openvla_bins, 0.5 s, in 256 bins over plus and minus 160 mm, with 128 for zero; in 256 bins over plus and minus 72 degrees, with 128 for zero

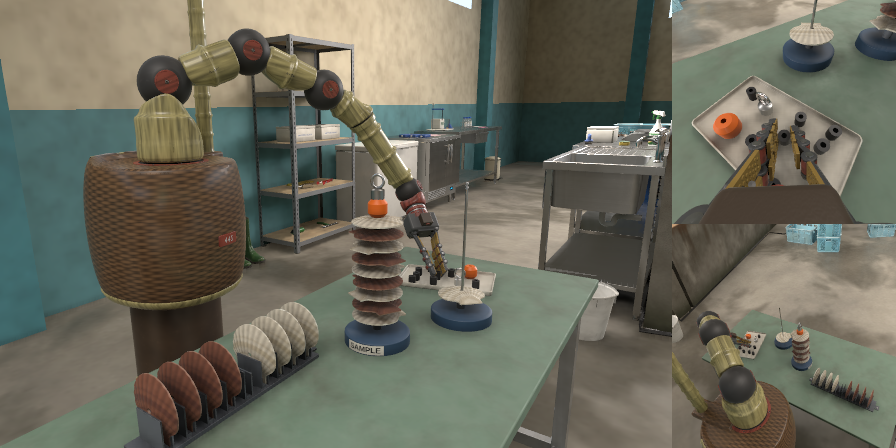R 289 128 1388, 22 84 -49, -95 7 -29, 19. Base. Camera 490, -2 -97 -24

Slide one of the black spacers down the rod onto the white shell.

127 61 95 128 128 128 17 128 128 128
